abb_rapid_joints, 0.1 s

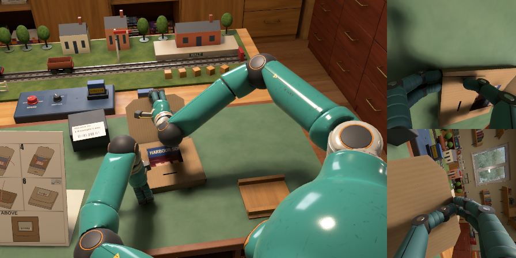R joints 109 56 -108 91 -160 88 -46, 706 -341 133, 75 -63 -20, 3 -27 96, 0, tips 0 1 141, 12 11 147, -12 15 147. L joints 100 23 -69 65 -98 69 22, 573 -108 15, 8 -33 -94, 75 -60 27, 36, tips 0 28 127, 12 -25 131, -12 -25 130. Torso joints 413. Base. Camera 7 483 920, 42 -64 -65, -83 -55 0
T_ROB_R: MoveAbsJ [109.1,55.9,-107.9,90.7,-160.3,88.1,-45.9], vmax, fine, tool0;
T_ROB_R: g_MoveTo 0.0;
T_ROB_R: Set_thumb [0.0,0.8,140.7];
T_ROB_R: Set_index [11.5,10.8,146.7];
T_ROB_R: Set_middle [-11.5,14.7,146.9];
T_ROB_L: MoveAbsJ [99.5,22.6,-68.6,65.4,-97.8,69.4,21.5], vmax, fine, tool0;
T_ROB_L: g_MoveTo 35.8;
T_ROB_L: Set_thumb [0.0,27.7,127.2];
T_ROB_L: Set_index [11.5,-25.3,130.6];
T_ROB_L: Set_middle [-11.5,-25.2,130.5];
Set_torso [412.9];
Set_base [0.0,0.0,0.0];

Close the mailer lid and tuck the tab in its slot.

T_ROB_R: MoveAbsJ [109.3,56.1,-108.0,91.0,-160.5,88.1,-45.9], vmax, fine, tool0;
T_ROB_R: Set_thumb [0.0,10.8,135.7];
T_ROB_R: Set_index [11.5,-8.2,137.7];
T_ROB_R: Set_middle [-11.5,-5.3,136.9];
T_ROB_L: MoveAbsJ [99.3,22.0,-68.8,64.3,-97.5,69.5,20.8], vmax, fine, tool0;
T_ROB_L: g_MoveTo 34.5;
T_ROB_L: Set_thumb [0.0,26.9,129.4];
T_ROB_L: Set_index [11.5,-24.3,130.6];
T_ROB_L: Set_middle [-11.5,-23.8,130.1];
